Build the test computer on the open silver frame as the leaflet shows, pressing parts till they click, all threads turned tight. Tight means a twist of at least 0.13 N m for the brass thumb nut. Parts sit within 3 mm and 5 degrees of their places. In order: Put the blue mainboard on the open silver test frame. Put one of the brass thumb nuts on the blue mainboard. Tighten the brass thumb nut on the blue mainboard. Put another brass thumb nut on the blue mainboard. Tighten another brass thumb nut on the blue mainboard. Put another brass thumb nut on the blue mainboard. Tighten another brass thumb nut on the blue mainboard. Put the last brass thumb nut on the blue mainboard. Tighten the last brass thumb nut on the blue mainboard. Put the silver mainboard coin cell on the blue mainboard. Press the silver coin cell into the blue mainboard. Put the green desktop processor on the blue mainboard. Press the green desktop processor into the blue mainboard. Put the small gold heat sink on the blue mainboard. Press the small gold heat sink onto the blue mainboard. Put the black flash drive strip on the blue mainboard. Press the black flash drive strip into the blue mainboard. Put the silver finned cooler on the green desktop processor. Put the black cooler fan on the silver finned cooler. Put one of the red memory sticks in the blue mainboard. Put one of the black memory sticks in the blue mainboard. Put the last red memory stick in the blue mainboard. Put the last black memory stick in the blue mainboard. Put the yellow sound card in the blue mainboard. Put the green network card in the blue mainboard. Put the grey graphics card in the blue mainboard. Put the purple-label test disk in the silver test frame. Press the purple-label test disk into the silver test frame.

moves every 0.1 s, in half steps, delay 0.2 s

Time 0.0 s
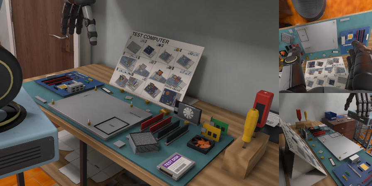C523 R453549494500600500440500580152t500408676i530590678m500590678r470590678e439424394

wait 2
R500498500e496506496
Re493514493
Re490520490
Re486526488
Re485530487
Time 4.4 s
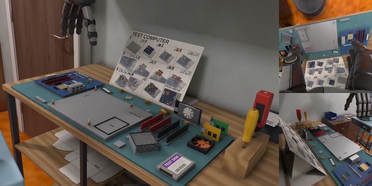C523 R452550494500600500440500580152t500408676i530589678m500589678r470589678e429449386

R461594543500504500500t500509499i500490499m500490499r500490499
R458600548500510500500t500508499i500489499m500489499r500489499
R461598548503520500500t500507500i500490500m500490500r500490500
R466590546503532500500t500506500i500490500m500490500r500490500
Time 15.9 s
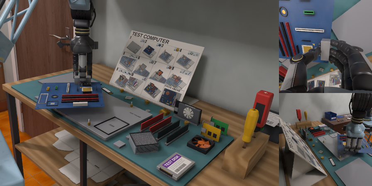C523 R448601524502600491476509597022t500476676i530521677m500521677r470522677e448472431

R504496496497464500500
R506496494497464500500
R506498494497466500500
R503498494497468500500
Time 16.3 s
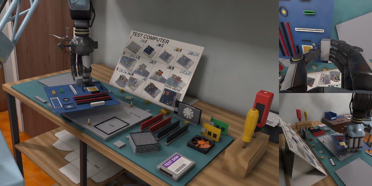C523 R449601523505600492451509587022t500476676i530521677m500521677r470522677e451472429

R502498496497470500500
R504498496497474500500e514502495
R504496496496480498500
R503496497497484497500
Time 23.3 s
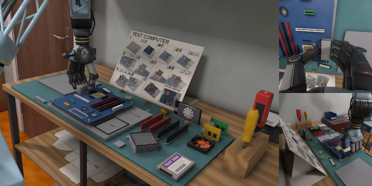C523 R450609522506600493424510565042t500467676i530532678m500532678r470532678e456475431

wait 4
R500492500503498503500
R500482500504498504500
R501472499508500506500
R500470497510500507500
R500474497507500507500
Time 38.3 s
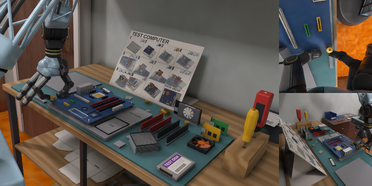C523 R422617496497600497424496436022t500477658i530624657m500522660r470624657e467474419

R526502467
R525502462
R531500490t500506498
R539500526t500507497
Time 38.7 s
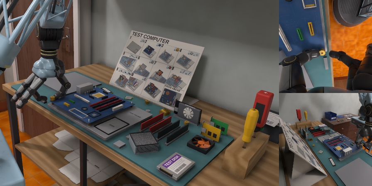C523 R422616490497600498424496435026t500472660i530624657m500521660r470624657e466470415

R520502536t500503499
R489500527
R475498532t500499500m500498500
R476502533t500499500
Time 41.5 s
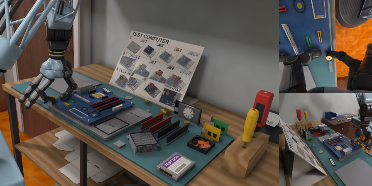C523 R428616492496600497424495436023t500477658i530624657m500524660r470624657e470472414

R469500505
R458500471m500495499
R480498461m500499500
R512498472
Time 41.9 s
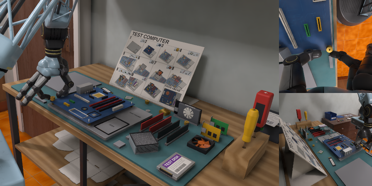C523 R422616496497600497424496436022t500476658i530624657m500522660r470624657e467474419

R526502467m500501500
R525502462t500504499
R531500490t500507498
R540500528t500507498
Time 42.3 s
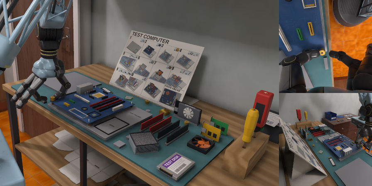C523 R422616490497600498424496435026t500471659i530624657m500521660r470624657e466470415

R520502536t500503499
R489500527
R474498530t500499500
R476500533e496514528
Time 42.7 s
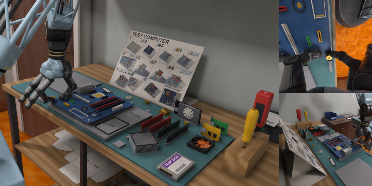C523 R428617492496600497424495436023t500477658i530624657m500524661r470624657e469472414

R469500505m500494498e490502515
R458500471m500494498e479486498
R478498463m500499499e485482484
R512498472m500501500e501488475
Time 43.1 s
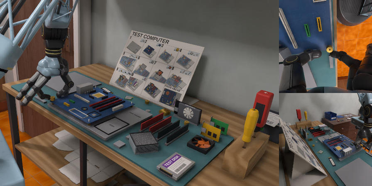C523 R422616496497600497423496436022t500477658i530624657m500522660r470624657e468474419

R526502467e509490472
R525502462t500504499e508490470
R531500490t500506498e516500485
R540500525t500507498
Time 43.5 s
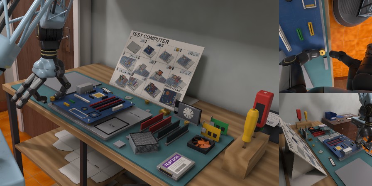C523 R422616490497600498424496435027t500471659i530624657m500521660r470624657e467471415

R520502536t500503499
R488500525t500501500
R480498516t500499500
Rm500496499
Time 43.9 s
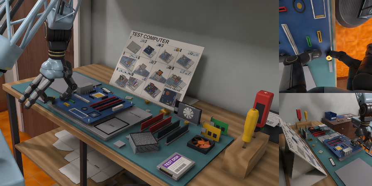C523 R428617492496600497424495436023t500477658i530624657m500523660r470624657e470473414

Rm500495499
Rm500494499
R500500503
R497500517m500493498
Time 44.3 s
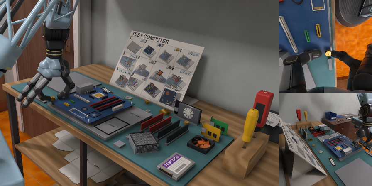C523 R425616493497600498424496436026t500477658i530624657m500525661r470624657e469473416

R488500525m500493498
R470500503m500492497
R458500471m500493497
R480498461m500500499
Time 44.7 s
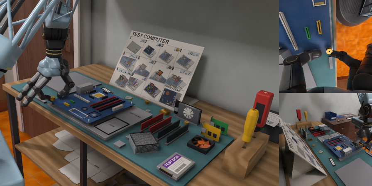C523 R424616496497600498424496436024t500477658i530624657m500524661r470624657e469474419

R512500472m500503501
R526502467
R525502462m500503501
R533500491t500507498
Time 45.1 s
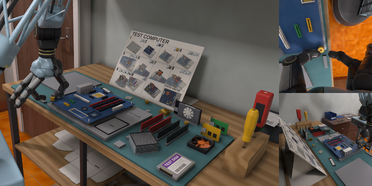C523 R420616492497600498424497435023t500473659i530624657m500519659r470624657e466471417

R540500528t500507497
R520500536t500504499
R488500525t500501500
R474500530t500499501
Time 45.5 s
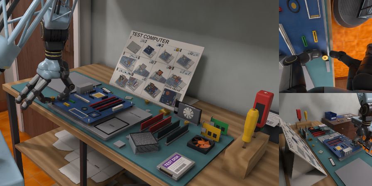C523 R427616490497600498424496436022t500476658i530624657m500521660r470624657e469471413

R476502533m500495499
R469500505
R458498471t500499500m500495499
R480498461m500499500
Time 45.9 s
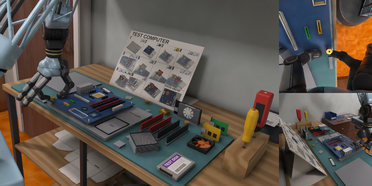C523 R424617496497600498424496436024t500477658i530624657m500525661r470624657e469474419

R512498472
R526502467m500501500
R525502462t500504498
R533500491t500507498
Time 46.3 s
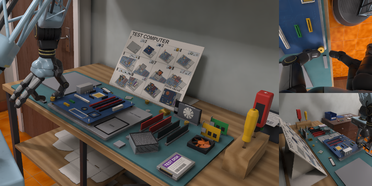C523 R420616492497600498424497435025t500473659i530624657m500521660r470624657e466471416

R542500527t500507497
R520502536t500503499
R487500527t500501500
R474498530t500499501
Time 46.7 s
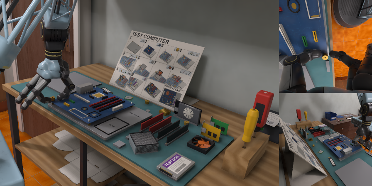C523 R427616490497600498424496436022t500477658i530624657m500521660r470624657e469471413

R476500533m500495498
R469500505t500499500m500494498
R457500469m500495498
R478498463m500499500
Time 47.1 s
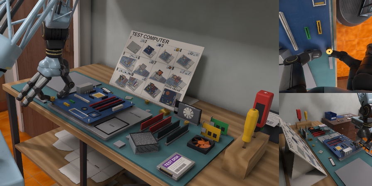C523 R424616496497600498424496436024t500477658i530624657m500525661r470624657e468474419

R512498472m500501500
R526502467
R524502461t500504498e511492471
R520500481t500507498e512500483
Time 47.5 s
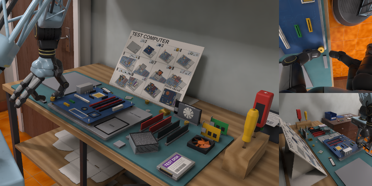C523 R420616492497600498424497435025t500473659i530624657m500521660r470624657e466471416

R517500509t500508497e514508500
R505500526497500503500
R492500524496500504500t500501500
R490502515t500499500
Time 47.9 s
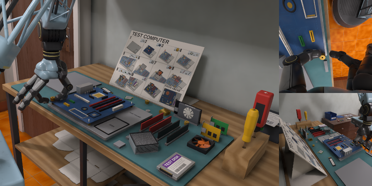C523 R425616488497600498424496436022t500476658i530624657m500522660r470624657e468471413

R494502506499500501500t500498501
hold
hold
hold
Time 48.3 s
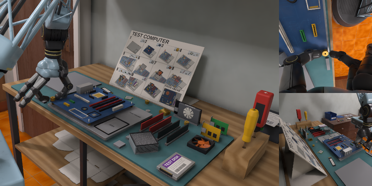C523 R423617492495600495424493436021t500477658i530624657m500522660r470624657e470474417

R501500499
Rt500502500m500499500
Rt500505500m500495500
hold
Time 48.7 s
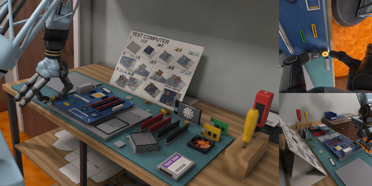C523 R424617492494600495424493436022t500476658i530624657m500522660r470624657e471474417

Rt500504500m500495500
Rt500499500m500495500
Rt500501498i500499501m500496498
Rt500508495i500494505m500486492r500494505
Rt500515491i500493506m500477485r500493506
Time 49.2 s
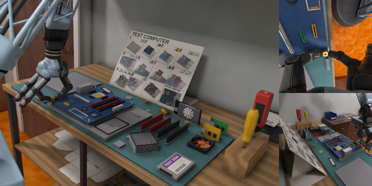C523 R424617492494600495424493436014t500479658i530624657m500517660r470624657e471474417

Rt500517490i500492506m500475483r500492506
Rt500517491i500492506m500474484r500492506
Ri500492506r500492506
Ri500492505r500492505
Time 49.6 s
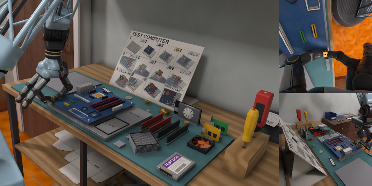C523 R424617492494600495424493436010t500481657i530617663m500515659r470617663e471474417

Ri500492505m500474483r500492505
R501498499500504500500i500492505r500492505
R500498500500516500500i500492505r500492505
R500500500500528500500i500492505r500492505
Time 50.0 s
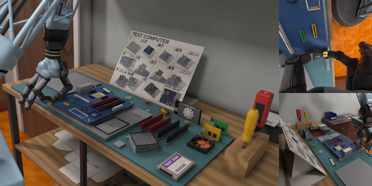C523 R424617492494600495424493436010t500482657i530607669m500515659r470607670e471474417

R500498500500534500500i500492504r500492504
R499498499500536500500
R500500500500536500500
R500498500500536500500i500498501r500497501
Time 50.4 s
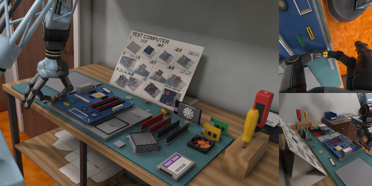C523 R424617492493600497412493453010t500482657i530598675m500515659r470598675e468472416

R500498500500536500500
R499498499500536500500
R500498500500536500500
R500498500500536500500
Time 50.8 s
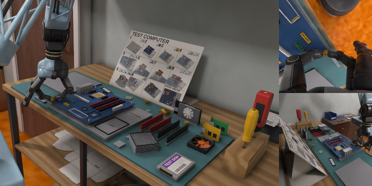C523 R424617492493600498403493478010t500482657i530595676m500515659r470594676e463469415

R500498500500536500500
R500498500500536500500
R499498499500536500500
R500498500500536500500
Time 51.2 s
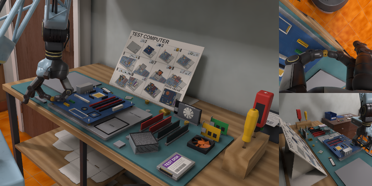C523 R424617492493600500400493504010t500482657i530595676m500515659r470594676e459467415

R500498500500536500500
R500498500500534500500
R500498500500528500500
R499498501500518500500
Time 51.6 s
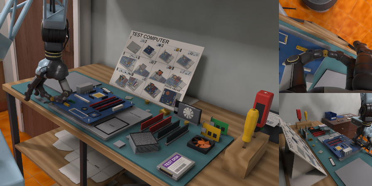C523 R424617492493600502405493530010t500482657i530595676m500515659r470594676e454464414

R500498500500514500500
R500500500500500500500
R500500500500494500500
hold
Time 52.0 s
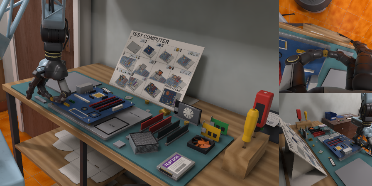C523 R424617492493600503409493541010t500482657i530595676m500515659r470594676e451463414

hold
hold
R500498500500486500500t500514492m500477485
R500496500500474500500t500506497m500489495
R500496500500480500500t500499500m500499500
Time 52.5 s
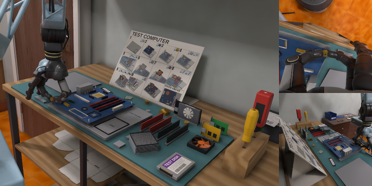C523 R424617492493600503408493538010t500482657i530595676m500515659r470594676e452464414

Rm500501500
hold
R500500500t500500499m500500499
Rt500498499m500501499
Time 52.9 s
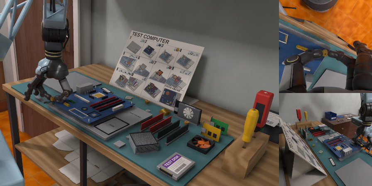C523 R424616492493600502404493526014t500480658i530595676m500517660r470594676e454464414

Rt500494500i500507497m500505499r500507497
Rt500494500i500517491m500507500r500518490
Rt500496500i500522486m500505500r500520489
Rt500499500i500519487r500519488
Rt500501500i500512491r500514490
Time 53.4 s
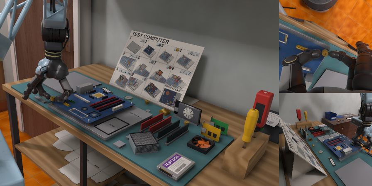C523 R424616492493600502404493526024t500475657i530606671m500522660r470605671e454464414

Ri500508493r500509492
Ri500505496m500499501
Rr500504497
Ri500502498r500503497
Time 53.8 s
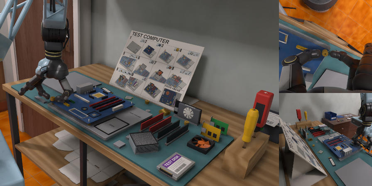C523 R424616492493600502404493526025t500475657i530622660m500523660r470621660e454464414

R500494500r500505496
R500480500
R503468500
R513460502
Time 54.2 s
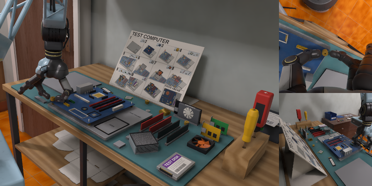C523 R424615492493600502404493526024t500475657i530624657m500522661r470624658e454464414

R532462508t500499501m500502500
R563476517500504503500
R591492524500506503500
R612502528500506503500t500499500
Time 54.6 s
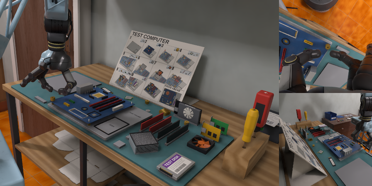C523 R428608493493600502404492526025t500475658i530624657m500523661r470625657e454462408

R621502531501506504500
R624502532501506504500
R624504532501506501500
R622504533501508501500
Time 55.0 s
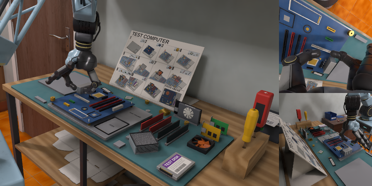C523 R452607500489599503405489531027t500474658i530624657m500524661r470625657e465466407

R622504533503508503500
R625504530503506503500
R622502530501506501500
R621502531501508501500
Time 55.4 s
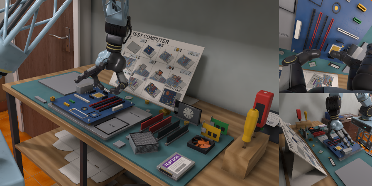C523 R479608507487599504407486535027t500474658i530624657m500524661r470625657e479474407

R618504531503508500500
R611504527503506500500
R594508524501504501500
R570520519501504501500
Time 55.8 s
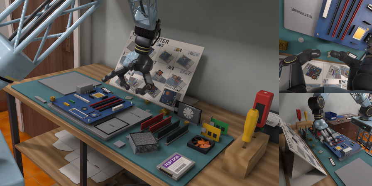C523 R505609513485599506410484540027t500474658i530624657m500524661r470625657e490485409

R545530513
R521528505
R506518503
R500508500
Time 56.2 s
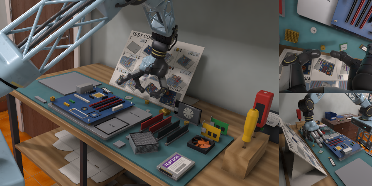C523 R519614517483598507411482541027t500474658i530624657m500524661r470625657e498494412

hold
hold
R497510500
R497520500
